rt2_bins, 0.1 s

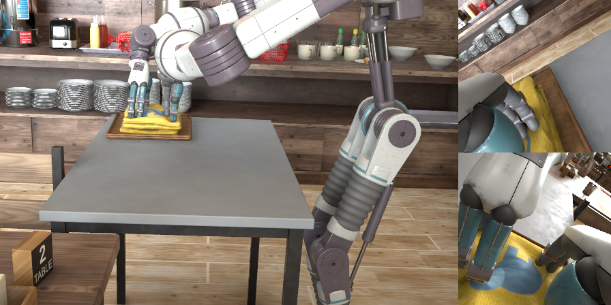R 656 -269 64, 0 0 -100, 11 99 0, 119, tips 22 -13 151, 30 129 154, 6 130 154. L 549 -223 64, 1 0 -100, -12 99 0, 52, tips 21 -22 153, 29 -95 154, 5 -94 154. Base. Camera 474 1657 487, -6 -96 -28, -100 5 5

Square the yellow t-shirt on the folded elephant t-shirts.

0 128 128 128 128 128 128 3 128 129 129 128 128 128 128 128 128 128 128 128 128 128 128 139 128 128 128 128 128 128 128 128 128 128 128 128
